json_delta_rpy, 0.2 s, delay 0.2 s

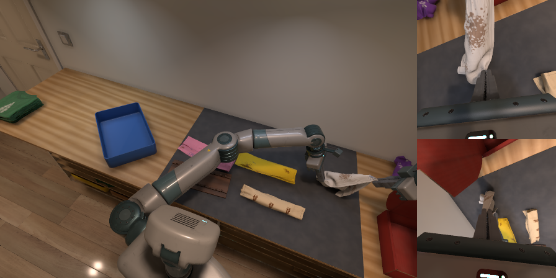R 695 -387 1138, 37 31 -88, -91 31 -28, 3. L 731 -234 978, 13 -45 -89, -99 -8 -11, 3. Base. Camera -25 -127 1820, 55 38 -74, 60 -80 3

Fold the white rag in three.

{"right": {"position": {"x": 12.1, "y": -5.6, "z": 12.4}, "rotation": {"roll": -1.0, "pitch": -1.6, "yaw": 2.8}, "grip": 0.04}, "left": {"position": {"x": 0.5, "y": 8.3, "z": 30.1}, "rotation": {"roll": 0.2, "pitch": -3.7, "yaw": 1.4}, "grip": 0.04}}
